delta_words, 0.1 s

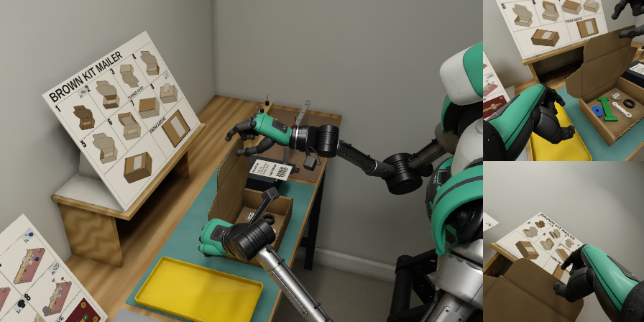R -10 597 949, -79 58 17, -57 -81 11, 17, tips 16 25 124, 15 70 125, 6 43 74, -10 40 66, -21 39 59. L -24 729 742, 18 88 45, 87 7 -49, 29, tips 15 -16 124, 15 -77 125, 6 -43 74, -10 -40 66, -21 -39 60. Base. Camera 871, 0 56 83, 100 -1 0

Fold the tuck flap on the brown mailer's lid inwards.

R right 0 tipaway 0 open 5t500496501i500503501m500500500r500500500l500500501 L left 1 up 1 near 1 tipaway 0 close 1t500500500i499501500m500500500r500500500l500500500 B500500500
